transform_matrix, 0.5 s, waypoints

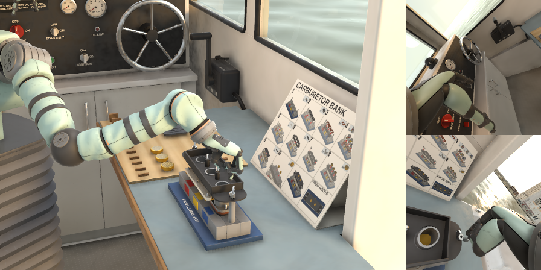R 157 -808 172, 2 -9 -100, 37 -93 9, 0, tips 18 36 68, 15 38 104, 5 36 63. L 440 369 383, 0 0 -100, -100 0 0, 81, tips 13 10 103, 18 -89 104, 3 -89 105. Base. Camera -817 -1516 786, 72 58 -39, 63 -78 0
right matrix: 0.930 0.368 0.019 0.157 0.368 -0.926 -0.086 -0.808 -0.014 0.087 -0.996 0.172; gripper: 0.000; thumb: 0.018 0.036 0.068; index: 0.015 0.038 0.104; middle: 0.005 0.036 0.063
left matrix: -0.001 -1.000 0.002 0.440 -1.000 0.001 0.003 0.369 -0.003 -0.002 -1.000 0.383; gripper: 0.081; thumb: 0.013 0.010 0.103; index: 0.018 -0.089 0.104; middle: 0.003 -0.089 0.105
base: 0.000 0.000 0.000

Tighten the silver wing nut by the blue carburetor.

right matrix: 0.758 0.640 0.131 0.153 0.653 -0.740 -0.162 -0.801 -0.007 0.208 -0.978 0.170; thumb: 0.019 0.037 0.068; index: 0.015 0.040 0.105
left matrix: 0.001 -1.000 0.000 0.441 -1.000 -0.001 -0.001 0.369 0.001 0.000 -1.000 0.382
